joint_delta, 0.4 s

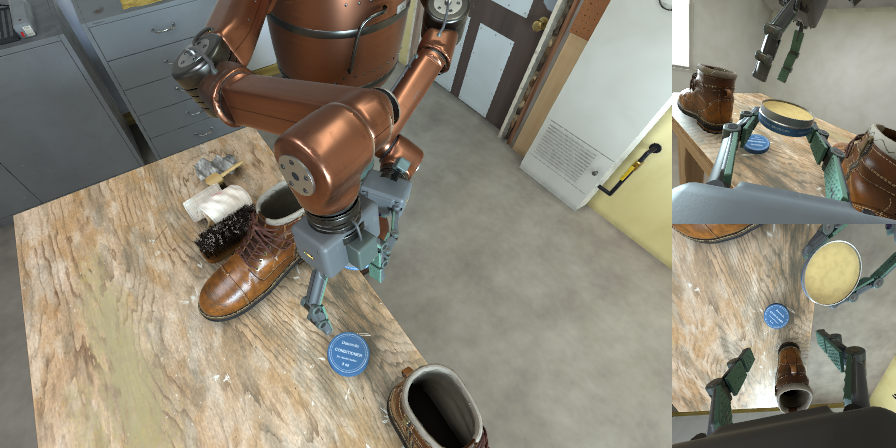R joints 58 64 -31 66 72 -97 4, 672 -582 212, 18 1 -98, -6 100 0, 106. L joints 79 -16 -91 45 113 22 152, 591 -492 150, 39 -92 0, -92 -39 0, 77. Torso joints 584. Camera 835 -751 728, -44 38 -81, 67 74 -1

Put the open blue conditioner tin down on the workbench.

R376567573777559469656500 L500500500500500499500491
